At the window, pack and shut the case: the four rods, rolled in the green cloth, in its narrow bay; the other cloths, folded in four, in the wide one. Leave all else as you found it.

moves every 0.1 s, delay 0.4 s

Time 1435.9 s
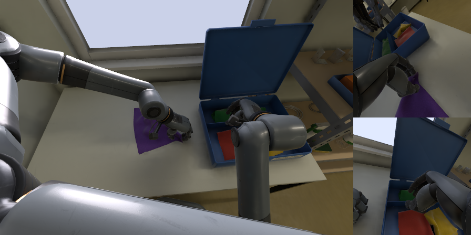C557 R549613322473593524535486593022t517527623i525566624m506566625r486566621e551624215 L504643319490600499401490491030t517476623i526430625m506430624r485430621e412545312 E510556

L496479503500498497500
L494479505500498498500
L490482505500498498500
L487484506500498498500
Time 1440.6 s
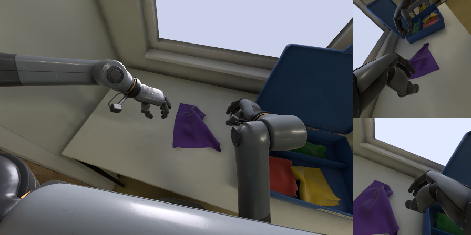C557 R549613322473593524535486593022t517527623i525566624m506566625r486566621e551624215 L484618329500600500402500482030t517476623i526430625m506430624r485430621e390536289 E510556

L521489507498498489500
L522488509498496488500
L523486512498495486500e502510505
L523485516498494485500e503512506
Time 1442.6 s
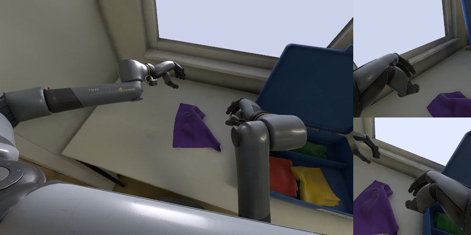C557 R549613322473593524535486593022t517527623i525566624m506566625r486566621e551624215 L504616373552585507448538423030t517476623i526430625m506430624r485430621e397569296 E510556

L492507484500518517500e505510500
L493505481499521515500e505509500
L494503479499523512500e505508500
L496500477499524509500e505508500
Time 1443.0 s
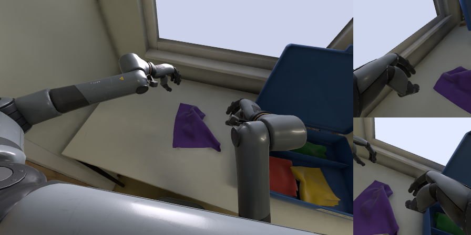C557 R549613322473593524535486593022t517527623i525566624m506566625r486566621e551624215 L498623373526596506431523431030t517476623i526430625m506430624r485430621e399575296 E510556

L496498476499525507500e505508500
L497497477499526505500e505507500
L497495479499525503500e505506501
L497494480499523501500e504506500
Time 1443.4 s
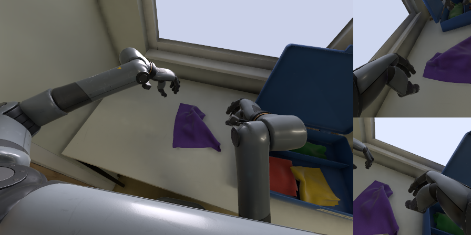C557 R549613322473593524535486593022t517527623i525566624m506566625r486566621e551624215 L495625364507600500410507457030t517476623i526430625m506430624r485430621e402579295 E510556

L498494481500522499500e503505500
L498493483500520499500e503504500
L498493486500517498500e504505500
L499494489500514498500e503503500
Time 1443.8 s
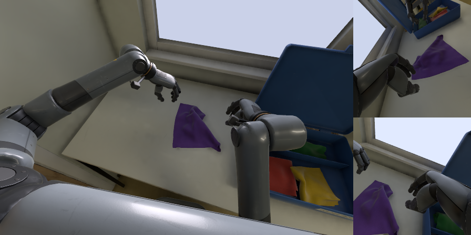C557 R549613322473593524535486593022t517527623i525566624m506566625r486566621e551624215 L493623354501600498400501493030t517476623i526430625m506430624r485430621e403583295 E510556

L499496491500511498500e502502500
L499497494500509498500e501502500
L499498496500506499500
hold
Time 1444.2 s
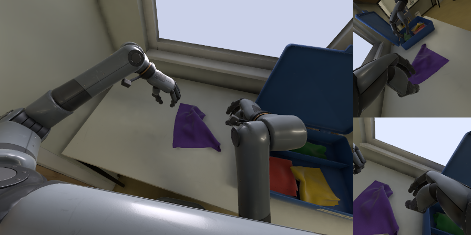C557 R549613322473593524535486593022t517527623i525566624m506566625r486566621e551624215 L492621347503600498402503521030t517476623i526430625m506430624r485430621e404585295 E510556

hold
Rt500499500i500501500m500501500r500501500 Lt500501500i500499500m500499500r500499500
R496500500499499499500t500495500i500505500m500505500r500505500e505500501 L502500501500501500500
R491500500499499498500e511501503 L504501503500502500500
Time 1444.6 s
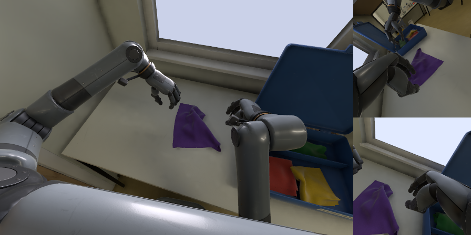C557 R549613322473593524535486593022t517527623i525566624m506566625r486566621e551624215 L492619344505600499405505532030t517476623i526430625m506430624r485430621e405585295 E510556

R486501500498498497500m500504500e516502505 L507502506500503501500
R482503500497497496500e520501509 L509503508500504501500
R478504501497497496500e522501512 L510503510500506501500
R475505500497497495500e521500515 L511504511501506501500
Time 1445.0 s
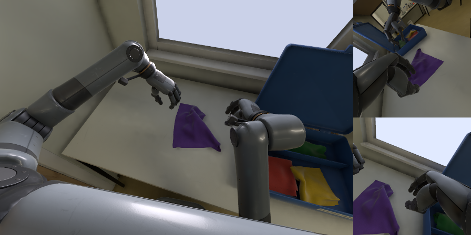C557 R548613322474594523534487593027t517525623i526569624m506568625r485569621e552624216 L492620345505600498406505533032t517477623i526429625m506429625r485429621e405586295 E510556

R474506500496497495500e519500518 L512505511501506501500
R474506499496497495500e516499520 L511506511500506501500
R474507499496497495500e513498520 L511507510500506500500
R474508499496497496500e506499518 L511506510501506500500
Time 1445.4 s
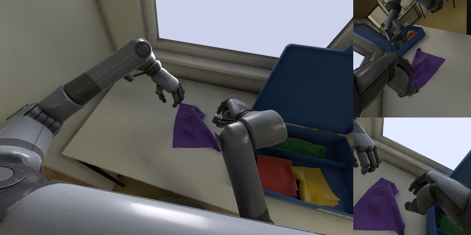C557 R540615322479596519530488595032t517523623i526571624m506571625r485571621e560624219 L496621348503600498408504540032t517477623i526429625m506429625r485429621e411585299 E510556

R475509498497498496500e504499518 L511507509501506501500
R475510498497498496500e504498519 L511507509501506501500
R476511498496498496500e501498517 L511508509501506501500
R477513497496499497500e500498516 L511509509501506500500
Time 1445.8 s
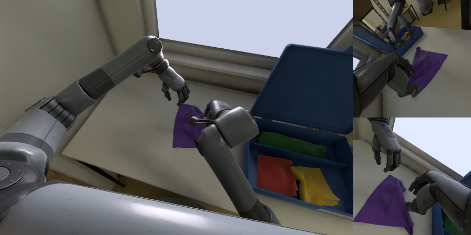C557 R530617321485598513526491596032t517522623i526571624m506571625r485571621e567624227 L500623352503600498412503547032t517477623i526429625m506429625r485429621e418585305 E510556

R477514497497499497500e502497516 L511510508500506500500
R478515497497499497500e498498513 L510510508500505501500
R479516497497499497500 L510510508501505501500
R480516497498499497500 L509512506501505500500
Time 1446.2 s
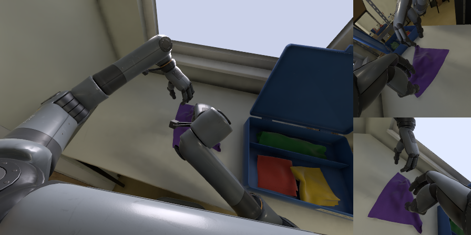C557 R518623320492599507522495597032t517522623i526571624m506571625r485571621e568623235 L505627357501600499417501556032t517477623i526429625m506429625r485429621e427584309 E510556

R482515497498499498500 L508510505501504500500
R485514497498499498500 L507509504501503500500
R489511497 L505507504501503500500
R493507498 L504505503
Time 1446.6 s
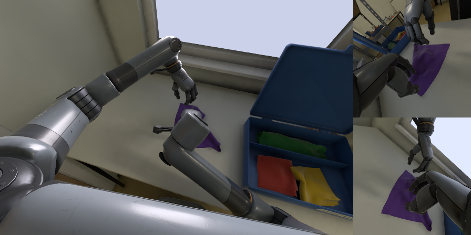C557 R509630319497600502521498598032t517522623i526571624m506571625r485571621e567622241 L510632360500600499422501563032t517477623i526429625m506429625r485429621e435583312 E510556

R497503499499500500500
R499501499 L501500500
hold
hold
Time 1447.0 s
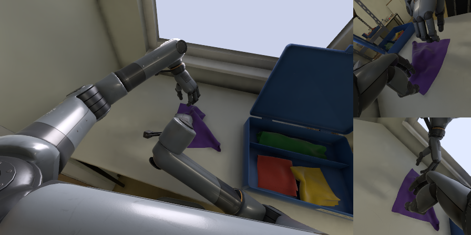C557 R503635318500600501520499598032t517522623i526571624m506571625r485571621e564623242 L513636362500600500425500566032t517477623i526429625m506429625r485429621e441583313 E510556

L500500500
R500500500
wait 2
R500502500 L500502500
R499505499 L500505500
R499509499 L500508500
R499512499 L500510500
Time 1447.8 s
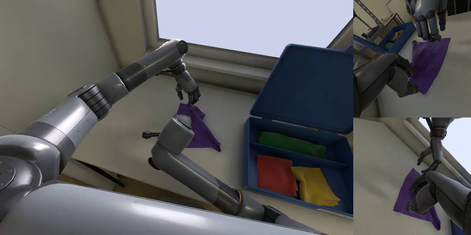C557 R503635318500600500520500598032t517522623i526571624m506571625r485571621e563623242 L513636363500600500425500566032t517477623i526429625m506429625r485429621e442583313 E510556

R499514498 L501512501
R499515498500501500500 L501513501
R498514499 L500513501500501500500
R498512499 L500511500
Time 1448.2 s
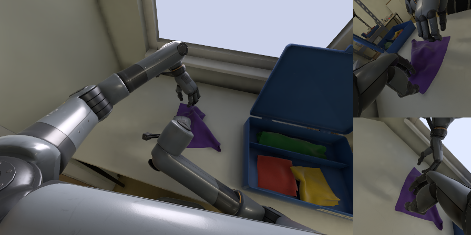C557 R502638317500600500520500598032t517522623i526571624m506571625r485571621e563623241 L513638363500600500425500566032t517477623i526429625m506429625r485429621e443583313 E510556

R499510499 L500508501
R499507499 L500506501
hold
hold
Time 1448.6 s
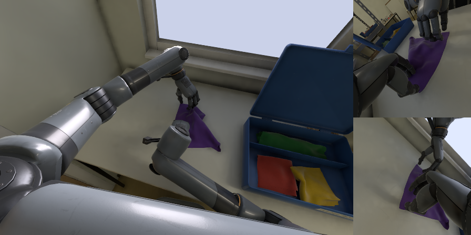C557 R502644317500600500521500598032t517522623i526571624m506571625r485571621e564623239 L513644363500600500426501567032t517477623i526429625m506429625r485429621e445584313 E510556

R500500500
hold
hold
R500501500 L500501500
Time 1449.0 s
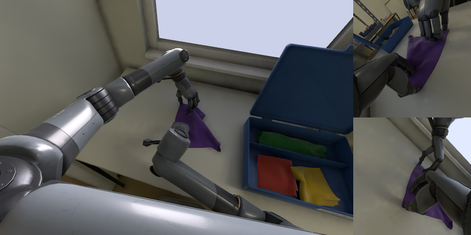C557 R501647316500600500521500598032t517522623i526571624m506571625r485571621e564623238 L513646363500600500426500567032t517477623i526429625m506429625r485429621e447585312 E510556

R501502500499499500500 L500502500
R501502500 L500503499500499501500
R501502500e503499502
Re503500502 L500501500
hold
Ri500500501
hold
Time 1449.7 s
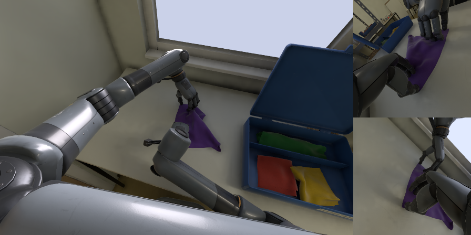C557 R502647316500600499520501598032t517522623i526571624m506571625r485571621e564623238 L513647363500600500425500567032t517477623i526429625m506429625r485429621e447585312 E510556

Rm500501500
R500503499499500500500 L500502500
L500503500
Ri500501500 L500504500
R501504500
hold
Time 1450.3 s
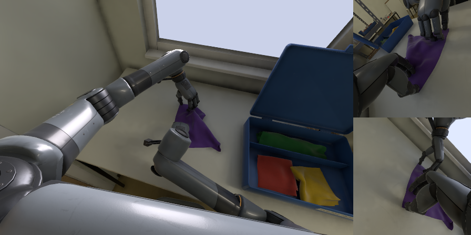C557 R502647317500600499520501598032t517522623i526570625m506571625r485571621e565623239 L513647363500600500425500566032t517477623i526429625m506429624r485429621e447585313 E510556

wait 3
Li500499501
Lt500500501m500500501
hold
L500504501500500500500
Li500498500
Lm500499500
hold
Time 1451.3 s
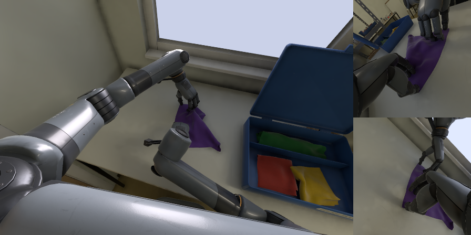C557 R502647317499600499520501598032t517522623i526571625m506572625r485571621e565623239 L513647364500600500425500566032t517478624i526430625m506429625r485429621e447585313 E510556

hold
R500504500i500500499 Lt500500499
Lt500501499
hold
R501503500500500500500m500499500 L500503500
Rt500503500r500496500 Lm500499501
Rt501507499i500498500m500498500
Rt501510498i500496500
Rm500498500r500498500
R500503500t500503500i500498500r500498500
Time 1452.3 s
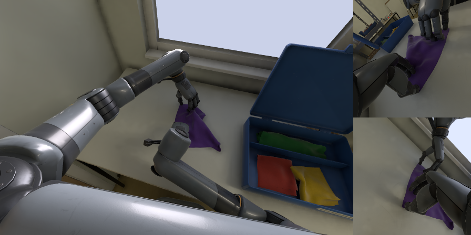C557 R502647317499600499520501598032t517522623i526571624m506571624r485571621e565623239 L513647364500600500425500566032t517478623i526429625m506429624r485429621e447585313 E510556

Rt499499501r500498500 Lm500498500
Rt499496501i500501500r500498500
R500504500i500501501r500498500 L499504501
Lt500499500
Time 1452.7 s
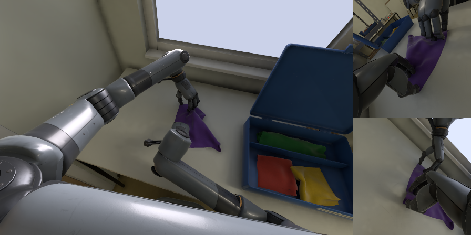C557 R502647317499600499520501598022t518531622i525568624m506569624r486567621e565623239 L513647363500600500425500566032t517478623i526429625m506430625r485429621e447585313 E510556

Lm500499501
Rt500498501 Lt500498500i500501500r500504500
L500504500t500494499i500504499m500502499r500505500
Lt500493499i500505499
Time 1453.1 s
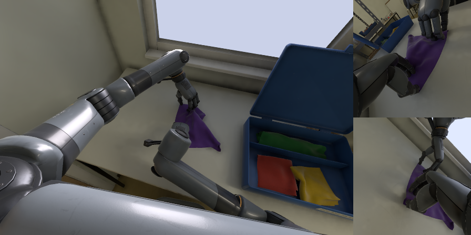C557 R502647317499600500520500598022t517529622i525568624m506568624r486564621e565623239 L513647364500600500425500566033t517478623i526429625m506428624r485429621e447585313 E510556

Rm500499500r500499500 Lt500495500m500502500r500503500
Lt500499500i500501500
L499503501t500501501r500502500
Lt500502500r500502500
R500504500t500504499i500498500m500498500 Lt501496499i500503500m500502500
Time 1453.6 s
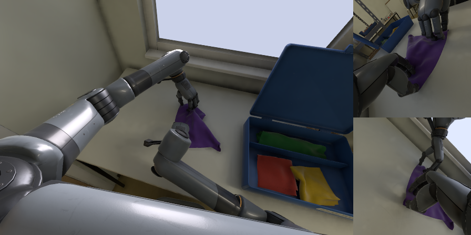C557 R502647317499600500520500598023t517528623i525568624m506569624r486564621e565623239 L513647364500600500425500566026t517473623i526431624m506430624r486433621e447585313 E510556

Rt501513497i499493499m500496499 Lt501487496i499508498m500505499
R500504500500500499500t502522493i499488497m500493498 L499504501t502479493i499513497m500507498r500501500
Rt502521492i499487496m500493498r500499500 Lt502481494i499511497m500506499r500502500
Rt502516494i499489497m500494499r500497500 Li499508498m500505499r500503500
Rm500495499 Lt501491497i499508498m500504500r500503500
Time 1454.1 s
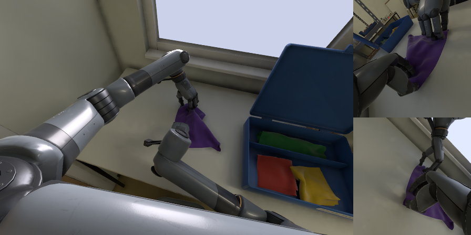C557 R501647317499600500520500598021t517530623i525567624m506567624r486563621e565623239 L513647364500600500425500566021t517470622i525434624m506432624r486436621e447585313 E510556

R500503499m500495499r500497500 L499503500t501490497m500504500r500503500
R500504499t502511496i499490497m500494499r500497500 L500504500t501489496i499510497m500504499r500503500
Rt502512495 Li499511497m500505499r500503500
Ri499489496m500494498r500498500 Lt501488495r500503500
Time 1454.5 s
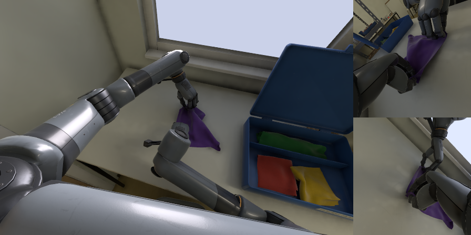C557 R502648317500600500520500598000t518544619i525560623m506562623r486561621e565623239 L513647363500600500425500566000t518457619i525441622m506439622r486439621e447585313 E510556

Rt502513495m500493498r500498500 L499504501
Ri499488496 L499504501t501487495i499512496m500504499r500502500
Lt501486495m500504499
Rt502513494r500499500 Li499513496m500505499r500502500
Rm500492498r500499500 L500504501t501485494m500505498
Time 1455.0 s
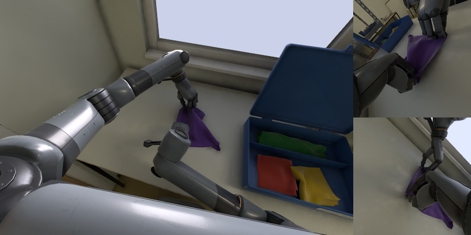C557 R502648317500600501520499598000t518545619i525560624m506561624r486558621e565623239 L513647364500600500425500566000t518457620i525441623m506441623r486442621e447585313 E510556

Rt502514494i499488496 Li499514495m500506498r500502500
L500504501t502484493
Ri499487496m500492497r500499500 Li499514495
Rt503515493i499487495 L500503501r500501499
R500504499m500492497r500498500 Li499515495
Ri499487495 Lt501483493m500505498r500501500
hold
L499504501i499515494m500506497r500501500
Lt502482492i499516494m500506497
Lr500501500
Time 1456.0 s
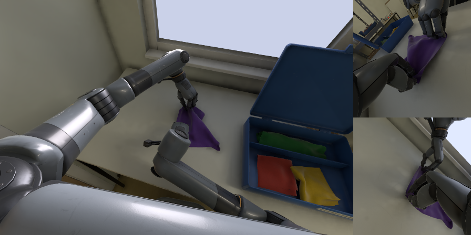C557 R502647317500600501520499598000t517545620i525559624m506560624r487554621e565623239 L513647363500600499425500566000t518458621i524442625m506444624r487447621e447585313 E510556

Lr500501500
R501505499 L500504501
hold
Rm500492497 Lt502481492
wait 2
R500502499 L500501501m500507497r500501500
R500498499498500500500 L500498501
R500493500 L499493501i499517493
R500487500t503516493m500492497 L499488501500499500500
R500482500500499501500 L498484500500498500500
R500480501 L498482501501498500500
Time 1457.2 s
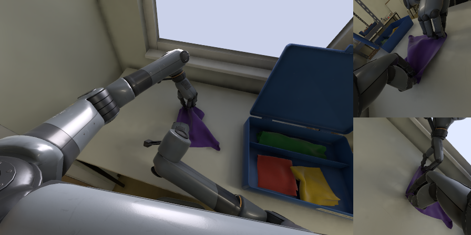C557 R502647317500600501520499598000t517545620i525559624m506559624r487554621e565623239 L513647363500600499425500566000t518457622i525441625m506444624r487448621e447585313 E510556

R501480502499498500500i499486495m500492497 L497482501501498500500
R501480502 L497483501500498500500
R501480501500497500500r500499500 L496483502500497500500
R502480501501497500500t504517493 L497483502500497500500
